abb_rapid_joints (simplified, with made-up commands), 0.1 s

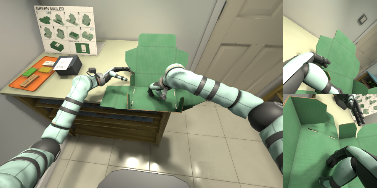R joints 69 34 -60 92 82 -77 38, 519 -10 838, -9 -11 -99, 61 78 -14, 35, tips 13 16 104, 18 63 105, 3 63 105. L joints 30 28 -5 92 101 -54 55, 579 141 931, 2 -100 -10, -99 -4 16, 80, tips 13 7 104, 18 -86 105, 3 -85 106. Torso joints 214. Base. Head 7 43. Camera 154 10 1329, 61 9 -79, 12 -99 -2
T_ROB_R: MoveAbsJ [68.9,34.1,-60.1,91.7,81.6,-77.0,37.7], v10, fine, tool0;
T_ROB_R: g_MoveTo 34.6;
T_ROB_R: Set_thumb [12.6,15.9,104.0];
T_ROB_R: Set_index [17.9,63.3,105.0];
T_ROB_R: Set_middle [3.3,62.9,105.1];
T_ROB_L: MoveAbsJ [29.5,28.4,-4.6,91.6,101.1,-54.2,55.2], v10, fine, tool0;
T_ROB_L: g_MoveTo 80.0;
T_ROB_L: Set_thumb [13.0,7.1,104.3];
T_ROB_L: Set_index [17.5,-85.7,105.4];
T_ROB_L: Set_middle [3.4,-85.4,105.5];
Set_torso [213.9];
Set_base [0.0,0.0,0.0];
Set_head [6.9,43.0];

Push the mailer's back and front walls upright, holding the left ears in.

T_ROB_R: MoveAbsJ [68.9,33.4,-60.7,90.4,81.5,-77.3,37.4], v60, fine, tool0;
T_ROB_R: g_MoveTo 42.3;
T_ROB_R: Set_thumb [12.7,15.8,104.0];
T_ROB_R: Set_index [18.0,77.8,105.5];
T_ROB_R: Set_middle [3.0,63.7,105.4];
T_ROB_L: MoveAbsJ [30.5,27.1,-6.4,92.0,97.4,-52.3,58.0], v100, fine, tool0;
T_ROB_L: g_MoveTo 79.6;
T_ROB_L: Set_thumb [13.2,6.2,104.8];
T_ROB_L: Set_index [18.1,-85.1,104.8];
T_ROB_L: Set_middle [3.5,-85.6,105.5];
Set_base [0.0,0.1,0.0];
